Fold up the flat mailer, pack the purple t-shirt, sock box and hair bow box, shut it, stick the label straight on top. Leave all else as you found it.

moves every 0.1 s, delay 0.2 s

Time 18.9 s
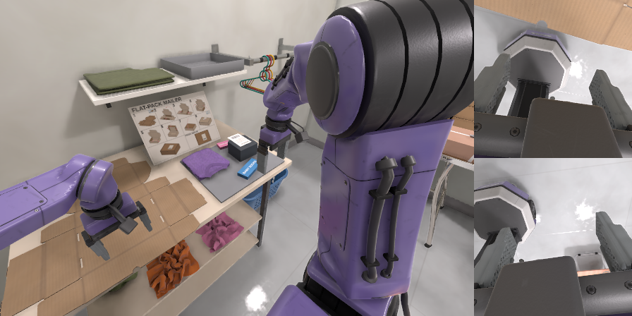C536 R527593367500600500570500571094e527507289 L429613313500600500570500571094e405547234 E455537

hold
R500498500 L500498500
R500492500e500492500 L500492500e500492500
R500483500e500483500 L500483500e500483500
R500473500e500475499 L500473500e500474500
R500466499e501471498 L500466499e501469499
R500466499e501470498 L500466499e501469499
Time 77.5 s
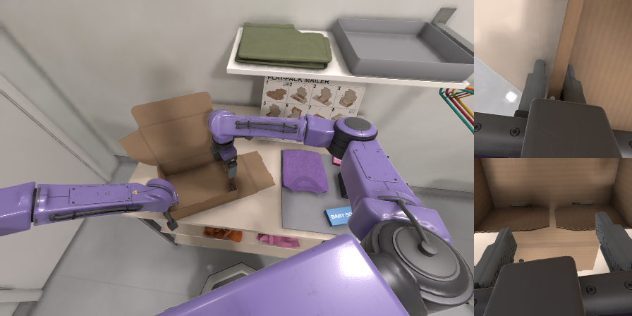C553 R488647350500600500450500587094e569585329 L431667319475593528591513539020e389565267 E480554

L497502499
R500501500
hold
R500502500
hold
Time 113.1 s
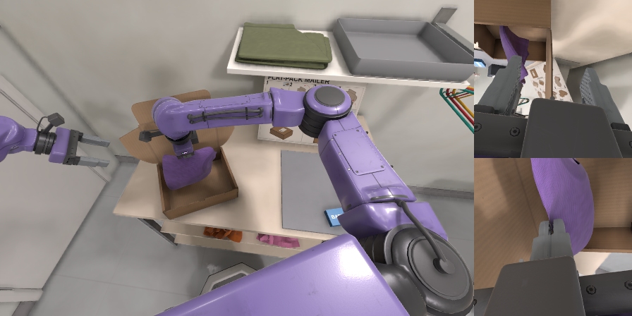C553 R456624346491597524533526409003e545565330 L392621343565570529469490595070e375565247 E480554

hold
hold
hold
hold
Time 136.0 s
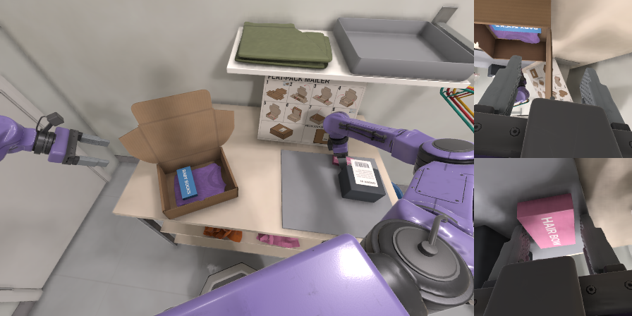C553 R616666370547587483532501595060e609580307 L392620343565570529469490595070e375565247 E480554

R500500500500500500497
hold
R500500500500500500497
hold
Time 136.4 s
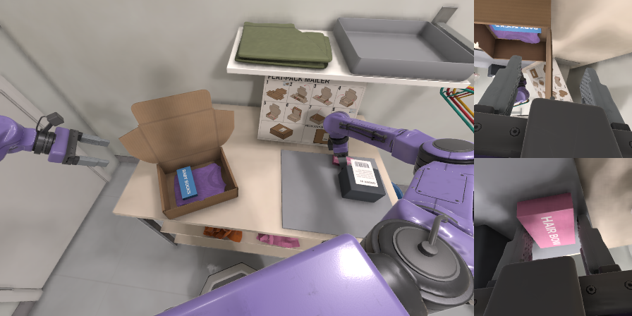C553 R616665370547587483532502595054e609580307 L392620343565570529469490595070e375565247 E480554

R500500500500500500497
hold
hold
R500500500500500500497
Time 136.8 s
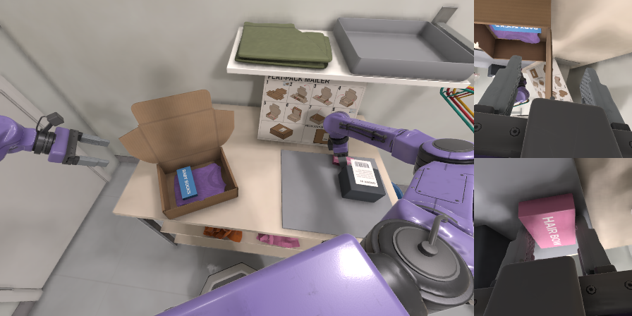C553 R616666370547587483532502595049e609580307 L392620343565570529469490595070e375565247 E480554

hold
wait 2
R494488502
R486478504
R473471506
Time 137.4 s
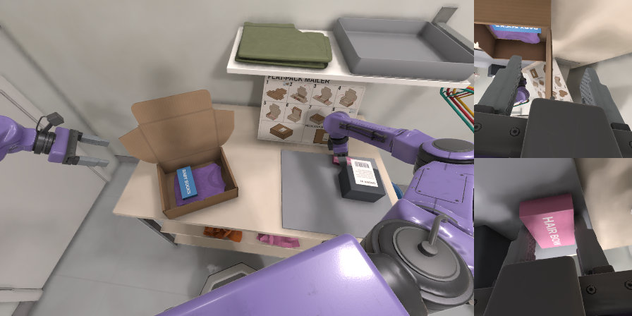C553 R616666370547587483532502595046e609580307 L392620343565570529469490595070e375565247 E480554

R461471507
R450475507500499500500e490498511
R444479507e485500516
R440482504500498500500e484500516
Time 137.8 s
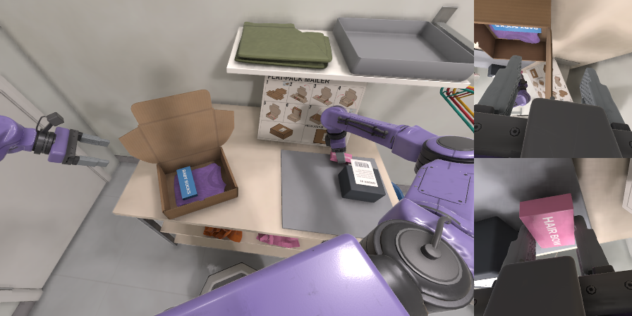C553 R610659371547587483532501595046e609578308 L392620343565570529469490595070e375565247 E480554

R440485502500497500500e482499518
R454489499
hold
hold
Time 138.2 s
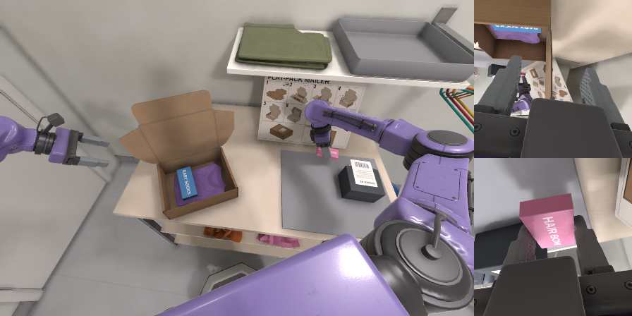C553 R593653373547587484531501595046e605578312 L392621343565570529469490595070e375565247 E480554

hold
hold
hold
R478496496500497500500
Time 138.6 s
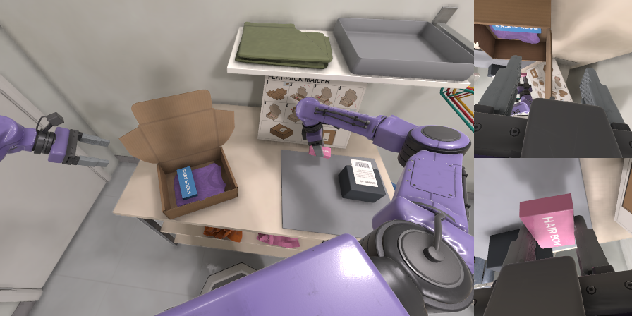C553 R586651372547587484529501596046e603577314 L392620343565570529469490595070e375565247 E480554

R457492492500493500500
R438489488500490500500
R432487485499489500500e479498516
R429487484499488500500
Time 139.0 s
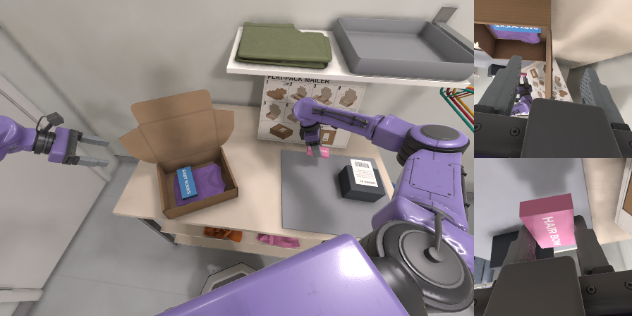C553 R581650372547587486527501596046e601577315 L392620343565570529469490595070e375565247 E480554

R429488483499488500500
R429488483500488500500
R429488483500488500500e465496520
R428487483500487500500
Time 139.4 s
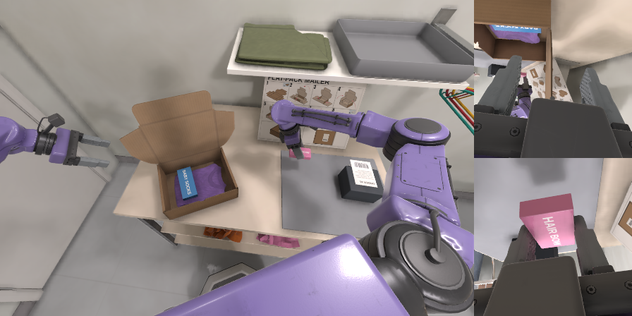C553 R560648367549587491515502599046e595576320 L392621343565570529469490595070e375565247 E480554

R428487483500487500500
R428487483500487500500
R429488483500488500500e451494516
R429489484500488501500
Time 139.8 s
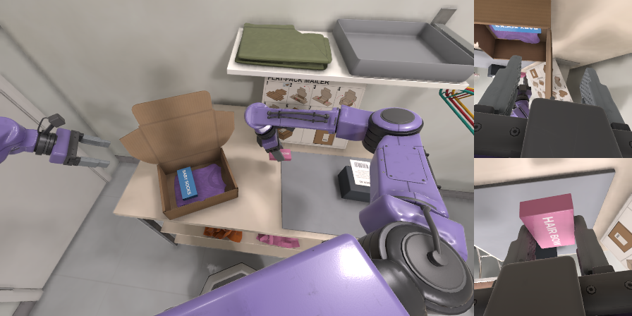C553 R539644362550587498502501600046e583575326 L392621343565570529469490595070e375565247 E480554

R428491484500488501500
R427493485500489501500e441497508
R427495485500489500500e437499505
R426497486500490500500e435503499
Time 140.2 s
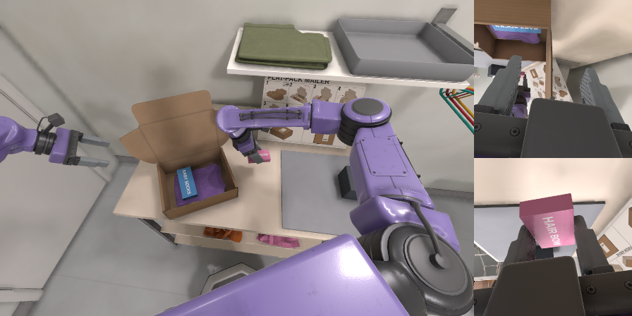C553 R517640357550587504489501599046e567572331 L392621343565570529469490595070e375565247 E480554

R426499486500490500500e435506495
R426500487500490501500e434507491
R428503487500490501500e434510485
R434513488500491501500e438519482
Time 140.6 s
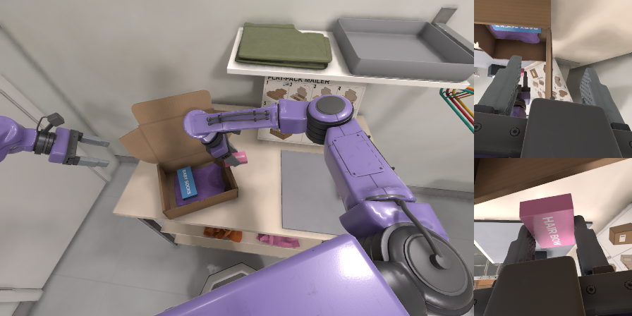C553 R495639352549586510478502598046e548572331 L392621343565570529469490595070e375565247 E480554

R444525490500492501500
R462541492
R478550496
R491551499e485533487
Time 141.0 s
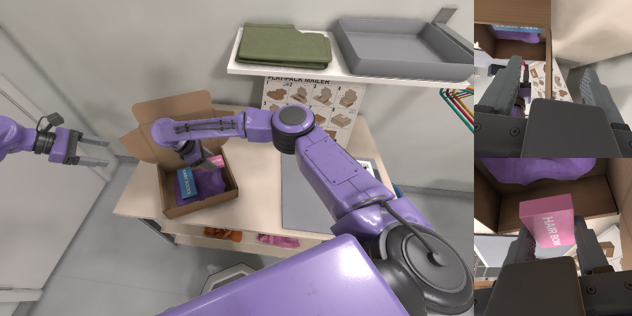C553 R474641348548587514469502595046e528576326 L392620343565570529469490595070e375565247 E480554

R497548500e491531488
R500540501e494526490
R501532500
R501521501
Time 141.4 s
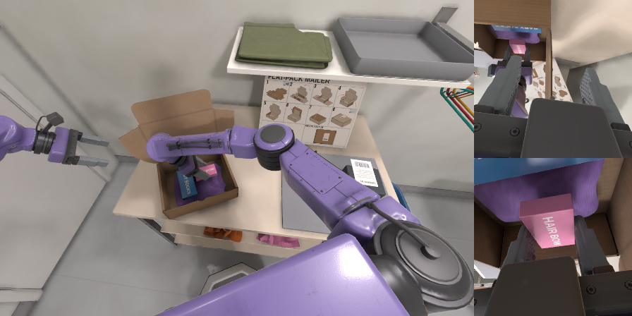C553 R468655347548587515466502594046e521586321 L392620343565570529469490595070e375565247 E480554

hold
R500505500
hold
hold
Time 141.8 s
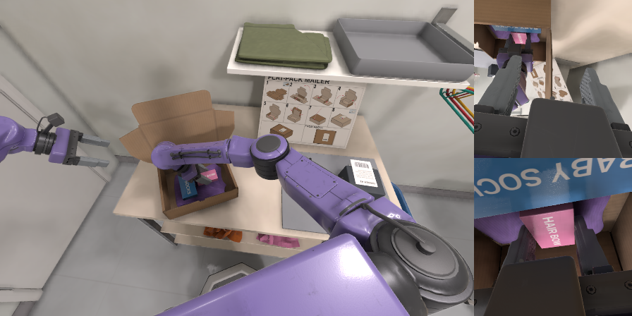C553 R468664347547587515466502594046e520591319 L392621343565570529469490595070e375565247 E480554

hold
R501501500500500500520
hold
hold
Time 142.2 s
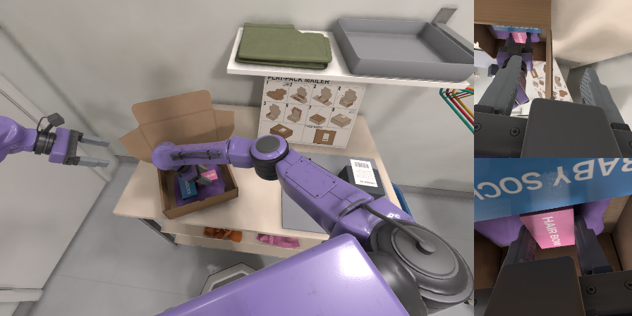C553 R468664347547587515466502594046e520591319 L392621343565570529469490595070e375565247 E480554

hold
R500496500
R500481500
R500463501
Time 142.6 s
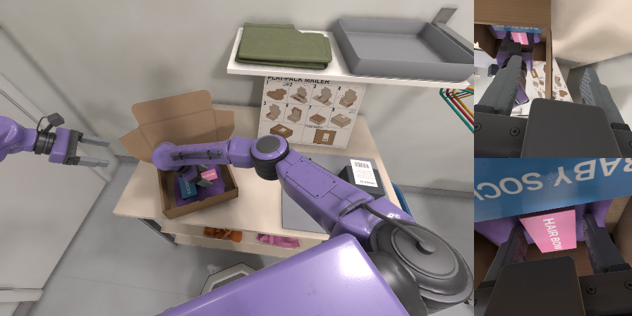C553 R468665347547587515466502594066e520591319 L392621343565570529469490595070e375565247 E480554

R500448500e509472512
R500440500500500501500e511466513
R497436501500499506500e518466514 L500500503
R493433503499498512500e524464515 L500500506
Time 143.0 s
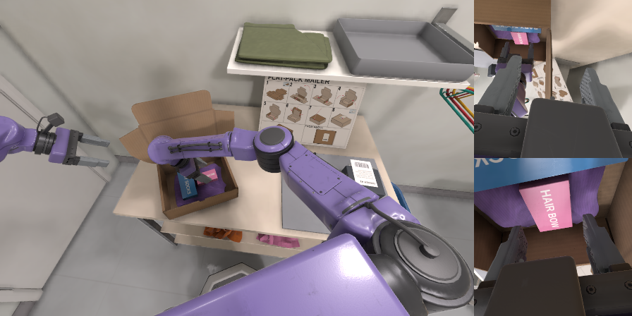C553 R468654347547587516466501594066e521586321 L392621343565570529469490595070e375565247 E480554

R490431504499498517500e529464515 L500500509
R488431504498498520500e531469513 L501500509
R488430504499498521500e531470510 L500500510
R487429504499498522500e529473508 L501500509
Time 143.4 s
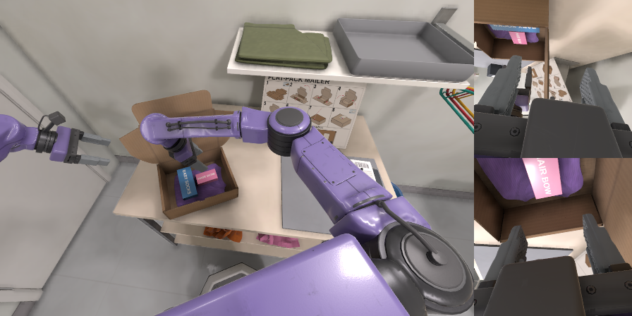C553 R466634348536592516465498593066e528576326 L392621345565570529469490595070e376565248 E480554

R487429504499498522500e526476506 L500501509
R487428504498498522500e523477504 L500500510
R487428504498498522500e518480503 L500500510
R487428504498498521500e515483501 L500500510
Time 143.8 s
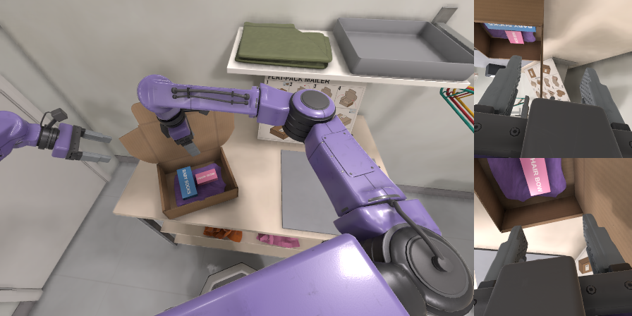C553 R462612349513598515464491593066e537567329 L392621347565570529469490595070e378566252 E480554

R487427504499498522500 L500499510
R486429505499498521500 L500500510
R479435512499498519500 L500500510
R471447520499498516500e481487493 L500500510
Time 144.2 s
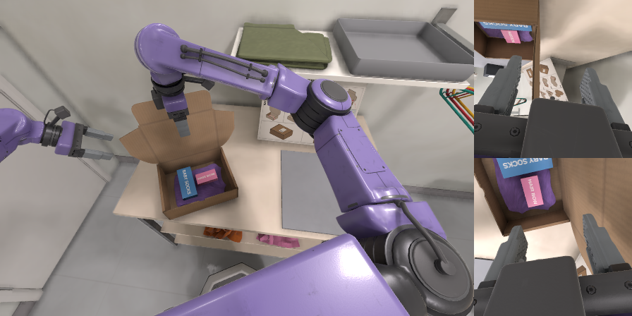C553 R458591350491599513465484592066e542561329 L392621350565570529469490595070e380567255 E480554

R461466531500499511500e460493489 L500500510
R457488537e447497485 L499500510
R463513532e457506487 L499500510
R474534523e474516493 L500501510500501500500
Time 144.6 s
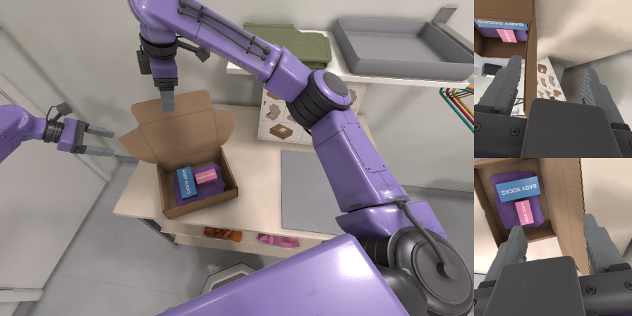C553 R449574356474596512466480592066e538556328 L391621354565570529469490595070e382568259 E480554

R487547513e492524502 L500500510
R495553507e505530506 L502500510
R499555503e509531508 L501499511
R500553501e510531507 L500501510
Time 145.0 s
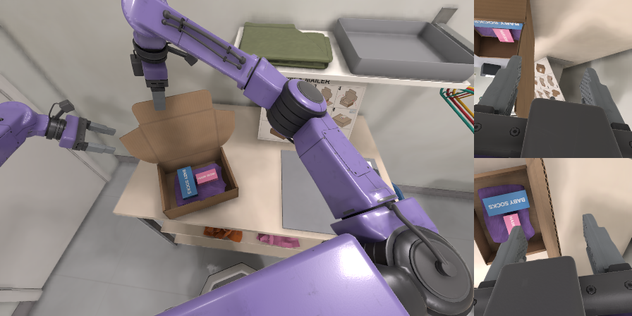C553 R441583363473596512466479592066e528559325 L392621357565570528470490595070e386569263 E480554

R499539500500500500500e507523504 L499500507
R500523500e505513502
hold
hold
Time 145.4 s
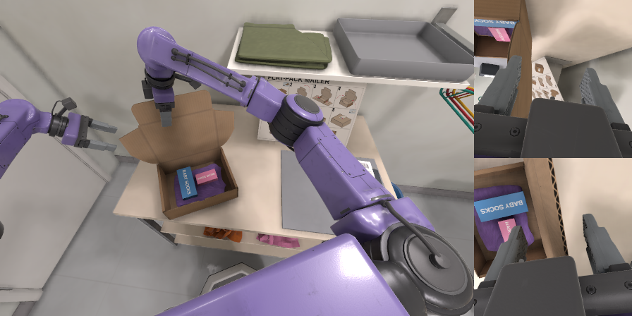C553 R441598364473596512466479592066e530568327 L391621359565570528470490595070e390572268 E480554

hold
R500500500
R500500500500500500460 L502500501
R500500500500500500460 L510500503
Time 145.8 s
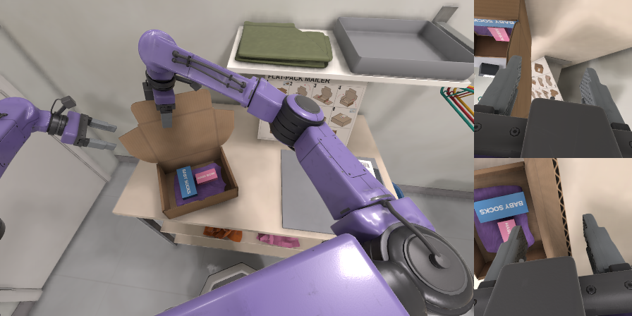C553 R441598364473596512466479592066e531568327 L391620359565570528470490595070e390571268 E480554

R500500500500500500460 L520500507
R500500500500500500473 L529500509
R501500498 L532499509501500499500
R505501487 L528499498505501496500
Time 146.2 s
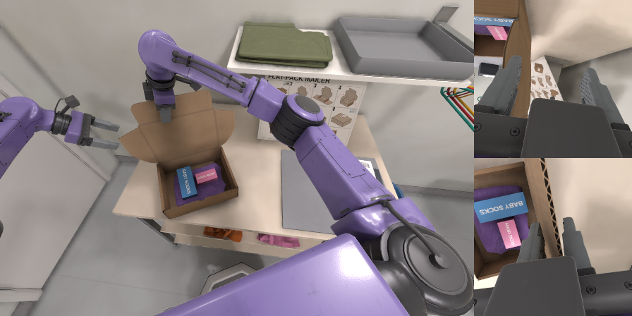C553 R441599364473596512466479592010e531568327 L394620361565570528470490595070e390571268 E480554

R510503475 L522498485509501492500
R513504464e527507509 L517497473512502489500
R515506460 L515495467513502488500e463502453
R512505468 L517498465510502491500e468505454
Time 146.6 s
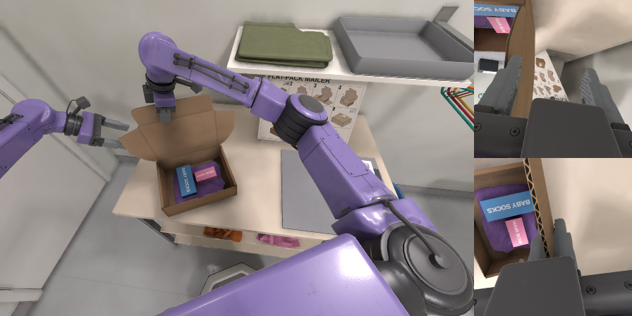C553 R442599360473596512467479592006e533568327 L403620360568566531470486594070e387569264 E480554

Re511503504 L520502465e474503458
R504502492 L525504468
L531506471
L537505479
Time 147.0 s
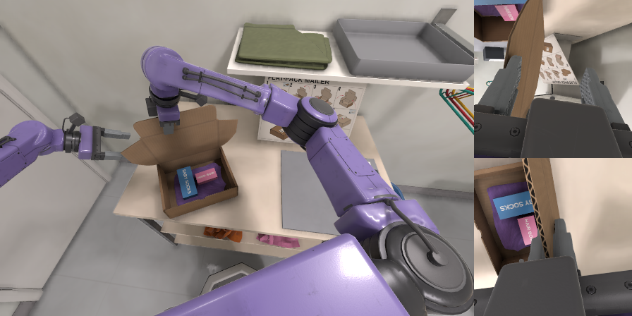C553 R446601351473595512465479591006e540572330 L408621350574556537470479593070e377570250 E480554

L540504486
L541502497
L542501505
L540500513
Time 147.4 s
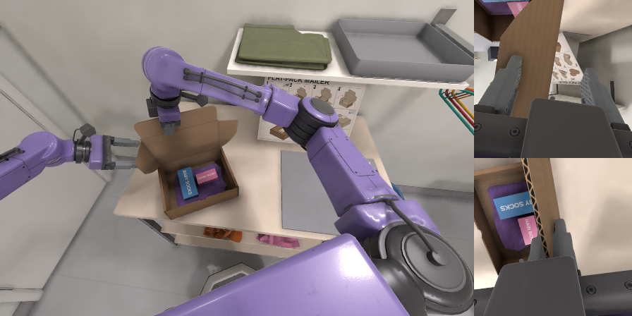C553 R446601351473596512465479591006e540572330 L418623344574556537470478593070e373569243 E480554

L537499519
L527498517500500499500
hold
hold
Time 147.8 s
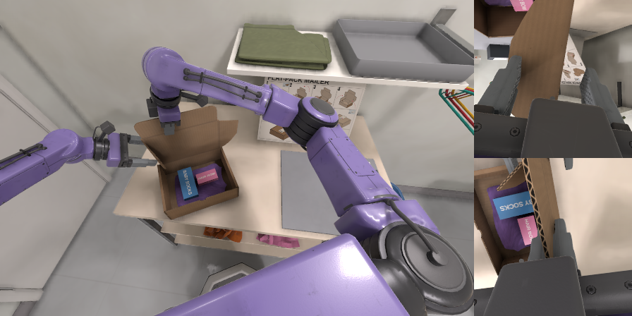C553 R446601351473596512466479592006e540572330 L430623348575556536471479593070e375568248 E480554

L501500502
hold
hold
L500500501500499500460
L500500501500500500460
